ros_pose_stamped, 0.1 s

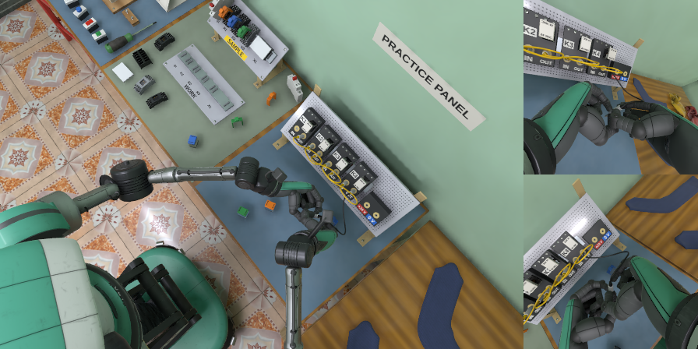R 614 -150 162, 39 63 -68, 42 -77 -48, 11, tips 17 29 107, 18 66 108, 6 43 74, -10 40 66, -21 39 59. L 609 -154 150, -16 -89 -43, -95 2 31, 0, tips 18 -35 106, 19 -54 108, 6 -45 63, -10 -43 56, -22 -42 51. Base. Camera 382 -212 1125, 19 23 -95, 77 -64 0
right_pose: {position: {x: 0.6143, y: -0.1498, z: 0.1616}, orientation: {x: -0.904, y: -0.144, z: -0.263, w: 0.305}}
right_gripper: {position: 0.0107}
right_thumb: {thumb_x: 0.0174, thumb_y: 0.0287, thumb_z: 0.1065}
right_index: {index_x: 0.0177, index_y: 0.0655, index_z: 0.1077}
right_middle: {middle_x: 0.0065, middle_y: 0.0434, middle_z: 0.0743}
right_ring: {ring_x: -0.0096, ring_y: 0.0402, ring_z: 0.0661}
right_little: {little_x: -0.0209, little_y: 0.0394, little_z: 0.0594}
left_pose: {position: {x: 0.6087, y: -0.1539, z: 0.1500}, orientation: {x: 0.646, y: -0.544, z: 0.269, w: 0.463}}
left_gripper: {position: 0.0000}
left_thumb: {thumb_x: 0.0179, thumb_y: -0.0348, thumb_z: 0.1059}
left_index: {index_x: 0.0187, index_y: -0.0544, index_z: 0.1079}
left_middle: {middle_x: 0.0064, middle_y: -0.0447, middle_z: 0.0630}
left_ring: {ring_x: -0.0099, ring_y: -0.0432, ring_z: 0.0560}
left_little: {little_x: -0.0220, little_y: -0.0421, little_z: 0.0505}
base: {forward: 0.0000, left: 0.0000, turn_left: 0.000}

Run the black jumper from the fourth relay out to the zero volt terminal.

right_pose: {position: {x: 0.6138, y: -0.1492, z: 0.1612}, orientation: {x: -0.904, y: -0.144, z: -0.262, w: 0.305}}
right_gripper: {position: 0.0110}
right_thumb: {thumb_x: 0.0174, thumb_y: 0.0284, thumb_z: 0.1063}
right_index: {index_x: 0.0177, index_y: 0.0655, index_z: 0.1076}
right_middle: {middle_x: 0.0057, middle_y: 0.0438, middle_z: 0.0748}
right_ring: {ring_x: -0.0097, ring_y: 0.0402, ring_z: 0.0658}
right_little: {little_x: -0.0207, little_y: 0.0394, little_z: 0.0596}
left_pose: {position: {x: 0.6087, y: -0.1538, z: 0.1500}, orientation: {x: 0.646, y: -0.544, z: 0.269, w: 0.463}}
left_thumb: {thumb_x: 0.0179, thumb_y: -0.0393, thumb_z: 0.1034}
left_index: {index_x: 0.0196, index_y: -0.0491, index_z: 0.1048}
left_middle: {middle_x: 0.0064, middle_y: -0.0443, middle_z: 0.0635}
left_ring: {ring_x: -0.0100, ring_y: -0.0434, ring_z: 0.0559}
left_little: {little_x: -0.0215, little_y: -0.0417, little_z: 0.0509}
base: {forward: 0.0002, left: 0.0000, turn_left: 0.000}
